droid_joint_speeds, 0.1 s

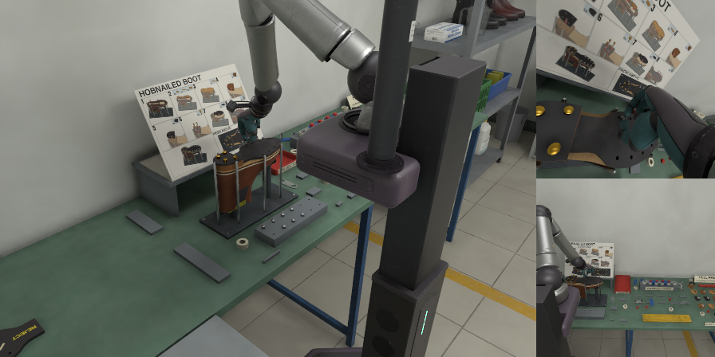R joints -21 54 -28 118 -11 -24 41, 525 -52 239, 3 -1 -100, 95 -33 3, 1, tips 18 34 107, 19 56 108, 6 44 67, -10 42 60, -21 41 54. Torso joints 940. Base. Camera -424 847 846, 60 -63 -49, -73 -69 0

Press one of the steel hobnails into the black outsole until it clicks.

[0.00, 0.00, 0.00, 0.00, 0.00, 0.00, 0.00, 0.99, 0.000, -0.010, 0.000, 0.000, 0.000, 0.000, 0.000, 0.000, 0.000, 0.000, 0.000, 0.000, 0.000, 0.000, 0.000, 0.000, 0.000, 0.000, 0.00]
